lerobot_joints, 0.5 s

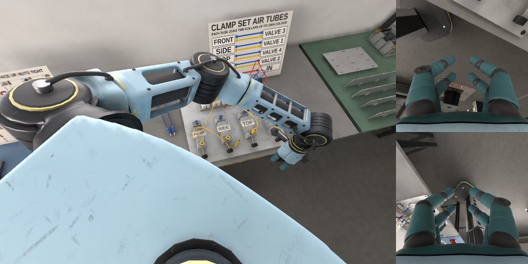R joints 101 76 -95 67 -83 101 -42, 444 -546 353, -8 12 -99, -83 -56 0, 25, tips 19 -20 131, 19 21 131, -19 20 131, -19 -21 131. L joints 69 -8 -97 69 -101 72 58, 379 -149 143, -10 -14 -98, 94 -34 -5, 23, tips 19 20 131, 19 -20 131, -19 -19 131, -19 19 131. Torso joints 880. Base. Head 35 67. Camera 102 30 715, 32 23 -92, 58 -81 0
{"right_j1.pos": 100.8, "right_j2.pos": 75.5, "right_j3.pos": -95.4, "right_j4.pos": 66.7, "right_j5.pos": -83.5, "right_j6.pos": 101.3, "right_j7.pos": -42.5, "right_grip.pos": 22, "right_thumb_x.pos": 18.6, "right_thumb_y.pos": -20.3, "right_thumb_z.pos": 131.2, "right_index_x.pos": 18.6, "right_index_y.pos": 20.8, "right_index_z.pos": 131.2, "right_middle_x.pos": -18.6, "right_middle_y.pos": 20.4, "right_middle_z.pos": 131.1, "right_ring_x.pos": -18.6, "right_ring_y.pos": -20.7, "right_ring_z.pos": 131.1, "left_j1.pos": 69.0, "left_j2.pos": -7.8, "left_j3.pos": -97.3, "left_j4.pos": 68.7, "left_j5.pos": -100.6, "left_j6.pos": 71.9, "left_j7.pos": 58.2, "left_grip.pos": 21, "left_thumb_x.pos": 18.6, "left_thumb_y.pos": 19.6, "left_thumb_z.pos": 131.0, "left_index_x.pos": 18.6, "left_index_y.pos": -19.7, "left_index_z.pos": 131.1, "left_middle_x.pos": -18.6, "left_middle_y.pos": -19.2, "left_middle_z.pos": 131.1, "left_ring_x.pos": -18.6, "left_ring_y.pos": 19.1, "left_ring_z.pos": 131.0, "t1.pos": 879.8, "forward.pos": 0.0, "left.pos": 0.0, "turn_left.pos": 0.0, "pan.pos": 35.5, "tilt.pos": 66.9}

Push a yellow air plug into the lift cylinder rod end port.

{"right_j1.pos": 100.9, "right_j2.pos": 75.5, "right_j3.pos": -95.4, "right_j4.pos": 66.7, "right_j5.pos": -83.5, "right_j6.pos": 101.3, "right_j7.pos": -42.4, "right_grip.pos": 22, "right_thumb_x.pos": 18.6, "right_thumb_y.pos": -20.3, "right_thumb_z.pos": 131.1, "right_index_x.pos": 18.6, "right_index_y.pos": 20.8, "right_index_z.pos": 131.2, "right_middle_x.pos": -18.6, "right_middle_y.pos": 20.4, "right_middle_z.pos": 131.0, "right_ring_x.pos": -18.6, "right_ring_y.pos": -20.4, "right_ring_z.pos": 131.1, "left_j1.pos": 74.2, "left_j2.pos": -13.5, "left_j3.pos": -105.4, "left_j4.pos": 64.9, "left_j5.pos": -101.3, "left_j6.pos": 84.3, "left_j7.pos": 35.6, "left_grip.pos": 18, "left_thumb_x.pos": 18.6, "left_thumb_y.pos": 18.3, "left_thumb_z.pos": 131.0, "left_index_x.pos": 18.6, "left_index_y.pos": -18.8, "left_index_z.pos": 131.2, "left_middle_x.pos": -18.6, "left_middle_y.pos": -18.2, "left_middle_z.pos": 131.1, "left_ring_x.pos": -18.6, "left_ring_y.pos": 18.5, "left_ring_z.pos": 131.0, "t1.pos": 879.8, "forward.pos": 0.2, "left.pos": 0.0, "turn_left.pos": 0.0, "pan.pos": 35.5, "tilt.pos": 66.9}
